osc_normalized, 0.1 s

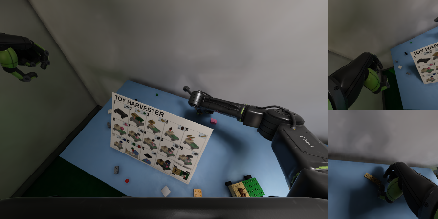R 542 -228 769, 0 0 -100, 51 -86 0, 11, tips 18 28 107, 18 66 108, 7 43 74, -10 40 66, -22 39 59. L 402 360 1168, -1 -1 -100, -99 17 0, 12, tips 17 -28 106, 17 -66 107, 6 -44 74, -10 -40 66, -21 -39 59. Base. Head 0 54. Camera 96 2 1416, 59 0 -81, 0 -100 0

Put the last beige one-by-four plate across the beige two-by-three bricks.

[0.002, 0.001, -0.043, 0.000, 0.000, 0.000, 0.76, 0.000, 0.000, 0.000, 0.000, 0.000, 0.000, 0.000, 0.000, 0.000, 0.000, 0.000, 0.000, 0.000, 0.000, 0.000, 0.000, 0.000, 0.000, 0.000, 0.000, 0.000, 0.75, 0.000, 0.000, 0.000, 0.000, 0.000, 0.000, 0.000, 0.000, 0.000, 0.000, 0.000, 0.000, 0.000, 0.000, 0.000, 0.000, 0.000, 0.000, 0.000, 0.000]
